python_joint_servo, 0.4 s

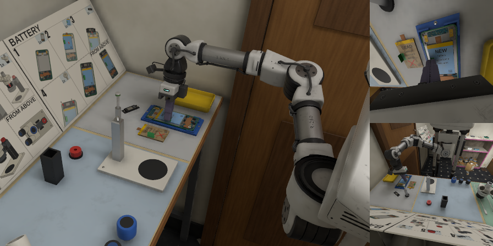R joints 72 109 -96 83 -59 87 -2, 729 -244 894, -4 20 -98, 18 -96 -21, 0. Torso joints 530. Base. Camera 281 561 1577, 34 -72 -61, -86 -50 10
arm.servo_j([1.259, 1.894, -1.674, 1.449, -1.028, 1.523, -0.037])
arm.gripper.move(0.000)
torso.move(0.530)
base.move(0.000, 0.000, 0.000)

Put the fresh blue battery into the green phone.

arm.servo_j([1.257, 1.894, -1.677, 1.447, -1.029, 1.525, -0.036])
arm.gripper.move(0.017)
